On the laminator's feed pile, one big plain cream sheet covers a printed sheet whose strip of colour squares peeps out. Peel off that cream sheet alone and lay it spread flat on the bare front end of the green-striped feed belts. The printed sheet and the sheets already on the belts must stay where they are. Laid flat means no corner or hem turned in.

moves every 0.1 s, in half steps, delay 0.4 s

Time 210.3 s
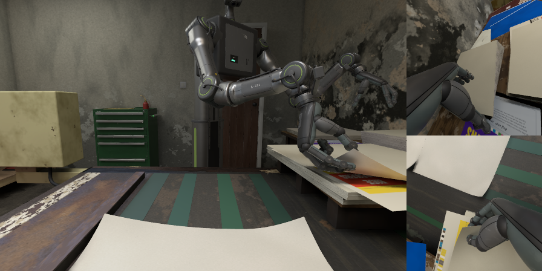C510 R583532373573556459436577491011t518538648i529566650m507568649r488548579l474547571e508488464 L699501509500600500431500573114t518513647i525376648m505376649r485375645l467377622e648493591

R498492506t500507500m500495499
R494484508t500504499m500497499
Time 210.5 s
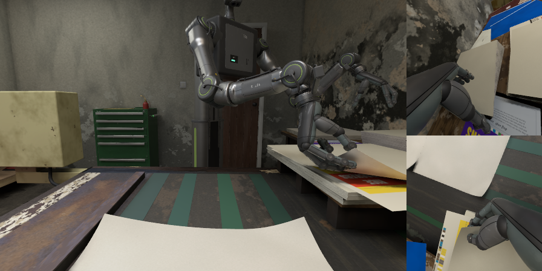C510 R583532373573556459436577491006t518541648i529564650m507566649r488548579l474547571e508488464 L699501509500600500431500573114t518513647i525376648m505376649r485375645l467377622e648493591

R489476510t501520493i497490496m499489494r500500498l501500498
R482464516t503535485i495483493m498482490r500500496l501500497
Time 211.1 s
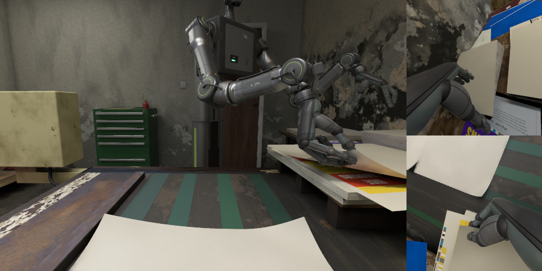C510 R583530374572556459436577491000t518543649i528559649m508560650r488548578l474547571e507489464 L699501509500600500431500573114t518513647i525376648m505376649r485375645l467377622e648493591

R483464514r500501497l500500497
R489478510r500501497l500500497
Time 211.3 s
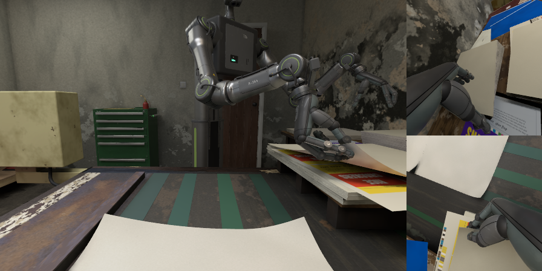C510 R582527375572556459436577491000t518543649i531558649m507560650r488548576l475547569e505489464 L699501509500600500431500573114t518513647i525376648m505376649r485375645l467377622e648493591

Rr500501497
Rr500501497l500501497
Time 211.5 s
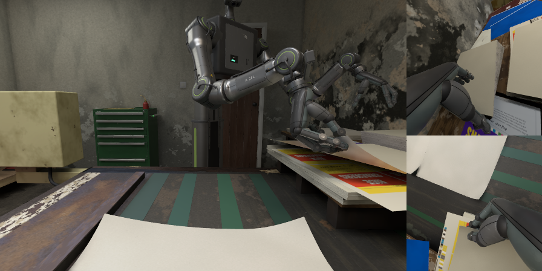C510 R579522377572556459436577491000t517544649i530559649m507559650r488548574l475547567e502490464 L699501509500600500432500573114t518513647i525376648m505376649r485375645l467377622e648493591

Rr499501497
hold
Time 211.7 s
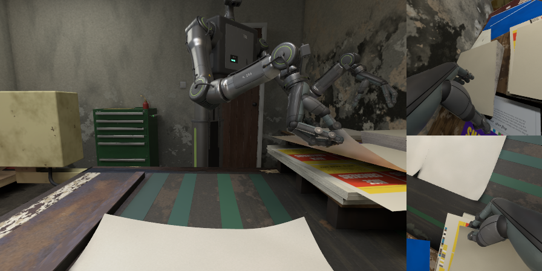C510 R577519378572555459436577491000t517544649i529559649m507559650r488548572l475548565e500490464 L699501509500600500431500573114t518513647i525376648m505376649r485375645l467377622e648493591

Rr499502498l500501499
hold
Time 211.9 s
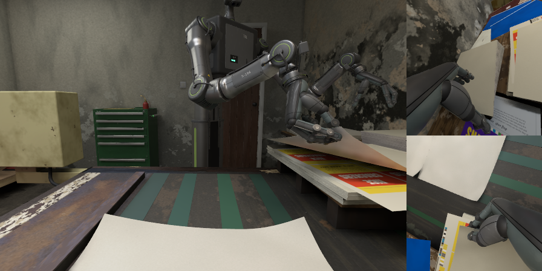C510 R576518379572555459436577491000t517544649i529559649m507559650r489549570l475548563e499489463 L699501509500600500431500573114t518513647i525376648m505376649r485375645l467377622e648493591

R499496502
R498494504
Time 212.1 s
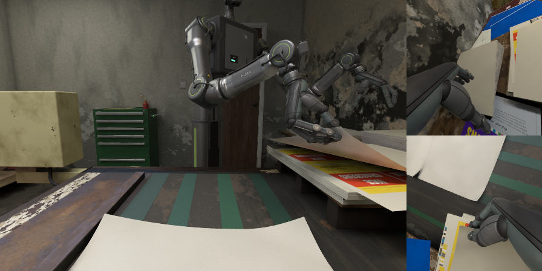C510 R576518379572555459436577491000t517544649i529559649m507559650r488550568l474549561e499489463 L699501509500600500431500573114t518513647i525376648m505376649r485375645l467377622e648493591

hold
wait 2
R497496503
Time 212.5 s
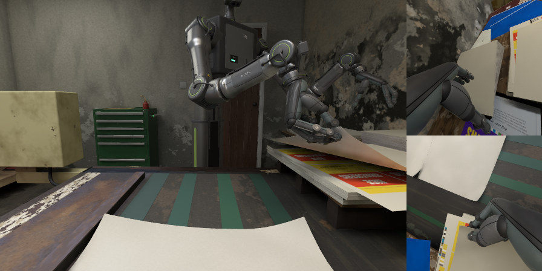C510 R576518379572555459436577491000t517544649i529559649m507559650r488551566l474550560e499489463 L699501509500600500432500573114t518513647i525376648m505376649r485375645l467377622e648493591

R486496507
R472496514
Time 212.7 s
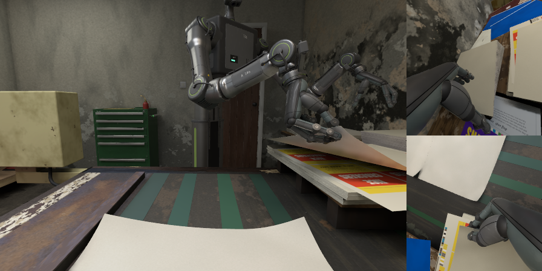C510 R576517379572555459436577491000t517544649i529559649m507559650r488551566l474550560e499489463 L699501509500600500432500573114t518513647i525376648m505376649r485375645l467377622e648493591

R449498522
R429496528502498501500
R404498535
